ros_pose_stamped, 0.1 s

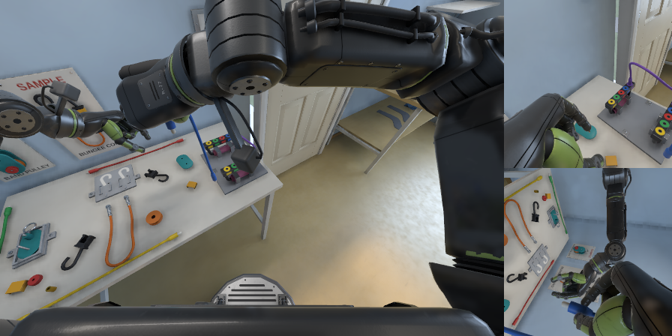R 367 160 1211, 73 30 -61, -39 92 -1, 4, tips 17 33 124, 17 58 126, 7 45 63, -10 43 56, -22 42 51. L 461 312 1068, 5 -48 -88, -100 -9 -1, 22, tips 15 -21 124, 15 -72 125, 7 -44 74, -10 -40 66, -22 -39 60. Base. Head 0 50. Camera 99 3 1387, 64 0 -77, 0 -100 0
right_pose: {position: {x: 0.3667, y: 0.1598, z: 1.2113}, orientation: {x: -0.179, y: 0.880, z: 0.085, w: 0.432}}
right_gripper: {position: 0.0036}
right_thumb: {thumb_x: 0.0175, thumb_y: 0.0328, thumb_z: 0.1242}
right_index: {index_x: 0.0165, index_y: 0.0579, index_z: 0.1257}
right_middle: {middle_x: 0.0068, middle_y: 0.0451, middle_z: 0.0631}
right_ring: {ring_x: -0.0101, ring_y: 0.0431, ring_z: 0.0556}
right_little: {little_x: -0.0219, little_y: 0.0419, little_z: 0.0511}
left_pose: {position: {x: 0.4608, y: 0.3115, z: 1.0682}, orientation: {x: 0.715, y: -0.653, z: 0.187, w: 0.163}}
left_gripper: {position: 0.0221}
left_thumb: {thumb_x: 0.0149, thumb_y: -0.0210, thumb_z: 0.1239}
left_index: {index_x: 0.0150, index_y: -0.0725, index_z: 0.1252}
left_middle: {middle_x: 0.0067, middle_y: -0.0437, middle_z: 0.0738}
left_ring: {ring_x: -0.0099, ring_y: -0.0404, ring_z: 0.0663}
left_little: {little_x: -0.0215, little_y: -0.0387, little_z: 0.0595}
base: {forward: 0.0000, left: 0.0000, turn_left: 0.000}
head: {pan: 0.001, tilt: 0.872}

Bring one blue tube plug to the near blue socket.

right_pose: {position: {x: 0.3673, y: 0.1653, z: 1.1922}, orientation: {x: -0.222, y: 0.870, z: 0.105, w: 0.427}}
right_gripper: {position: 0.0000}
right_thumb: {thumb_x: 0.0174, thumb_y: 0.0445, thumb_z: 0.1205}
right_index: {index_x: 0.0179, index_y: 0.0462, index_z: 0.1221}
right_ring: {ring_x: -0.0103, ring_y: 0.0434, ring_z: 0.0553}
right_little: {little_x: -0.0210, little_y: 0.0411, little_z: 0.0520}
left_pose: {position: {x: 0.4528, y: 0.3151, z: 1.0287}, orientation: {x: 0.717, y: -0.656, z: 0.178, w: 0.155}}
left_gripper: {position: 0.0222}
left_thumb: {thumb_x: 0.0146, thumb_y: -0.0203, thumb_z: 0.1245}
left_index: {index_x: 0.0152, index_y: -0.0729, index_z: 0.1254}
left_middle: {middle_x: 0.0066, middle_y: -0.0431, middle_z: 0.0736}
left_little: {little_x: -0.0213, little_y: -0.0387, little_z: 0.0595}
base: {forward: -0.0002, left: 0.0000, turn_left: 0.000}
